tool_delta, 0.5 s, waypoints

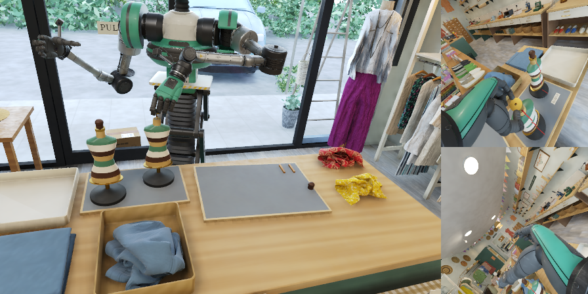R -529 221 1078, 79 -17 -59, -61 -22 -76, 96, tips 15 -12 123, 21 106 124, 4 106 125, -13 107 122, -28 104 102. L -188 415 970, -27 96 7, 25 0 97, 14, tips 17 -24 107, 18 -63 108, 6 -44 66, -10 -42 59, -21 -41 53. Base. Camera 697, 3 48 88, 100 -7 0

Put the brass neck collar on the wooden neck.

R500500500500500500500 L498501510500499500498t500499500i501503499m500500500r500500500l500499499 B500500500
